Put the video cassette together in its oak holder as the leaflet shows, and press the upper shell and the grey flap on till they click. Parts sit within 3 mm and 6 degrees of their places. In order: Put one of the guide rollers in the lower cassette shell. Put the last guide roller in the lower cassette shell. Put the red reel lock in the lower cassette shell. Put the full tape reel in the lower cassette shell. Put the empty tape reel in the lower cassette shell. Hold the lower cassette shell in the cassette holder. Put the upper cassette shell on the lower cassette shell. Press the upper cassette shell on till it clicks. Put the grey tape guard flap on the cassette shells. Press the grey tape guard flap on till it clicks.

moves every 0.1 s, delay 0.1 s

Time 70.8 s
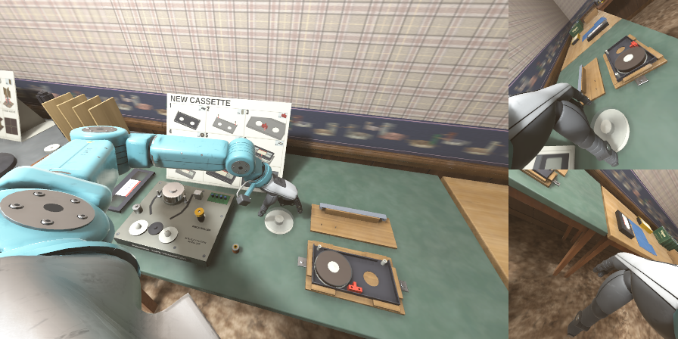C541 R600628197491599491570513570096t515488623i521606624m504606625e555583120 L522622339501600500400501493069t515510624i515396624m506457574e426563334 E544541

L499515500499500501500
L499516500
L500512500
L500509500
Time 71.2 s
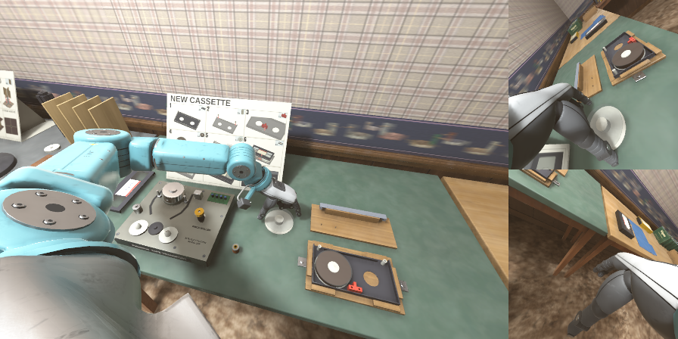C541 R600628197491599491570513570096t515488623i521606624m504606625e555583120 L521627339500600499400500493069t515510624i515396624m506457574e427565333 E544541

L499506500
L499503500
L500501500
hold
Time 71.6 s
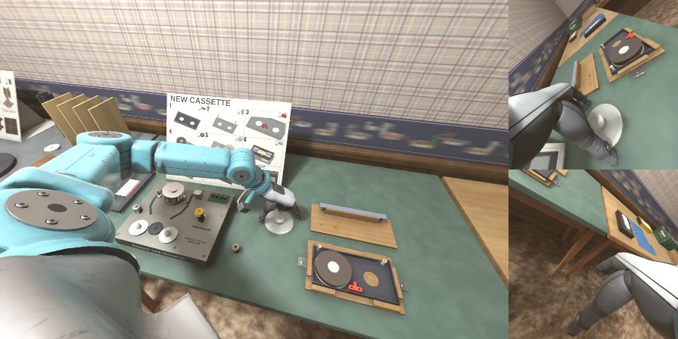C541 R600628197491599491570513570096t515488623i521606624m504606625e555583120 L521629339500600500400500493069t515510624i515396624m506457574e427566333 E544541

Lt500495501i500510501
Lt500490501i500515501
Lt500487501i500515501
Lt500489500i500505500
Lt500498501
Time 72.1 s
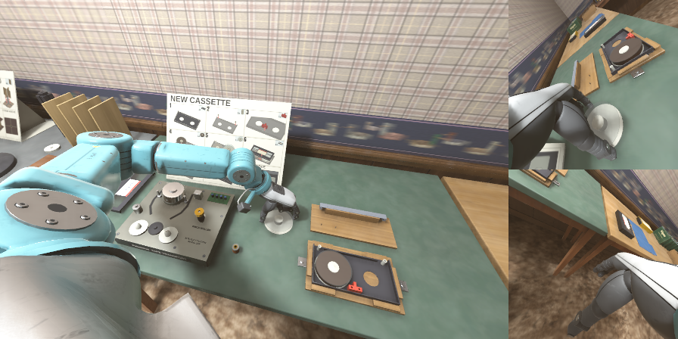C541 R600628197491599491570513570096t515488623i521606624m504606625e555583120 L521629339500600500400500493057t515504624i515408625m506457574e427566333 E544541

Lt501495501i501508501m500500497
hold
Lt501491501i501510501m500500497
Lt500491501m500500497
